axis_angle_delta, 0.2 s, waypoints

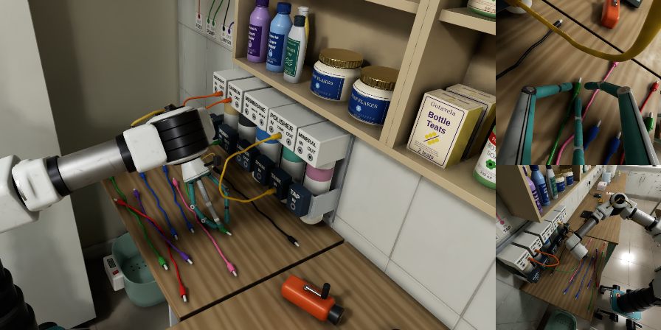R 589 -185 27, 15 -62 -77, -99 -11 -11, 30, tips 0 -21 199, 19 10 200, -19 11 199. Base. Camera 126 -899 780, 51 67 -54, 82 -57 8

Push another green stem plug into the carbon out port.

position: -0.2 -1.3 -2.3; rotation: -0.54 -0.68 -0.49 0.2; gripper: 2.7; thumb: 0.0 0.2 0.0; index: -0.2 -0.1 0.0; middle: 0.3 -0.1 0.0
base: 0.0 0.0 0.0
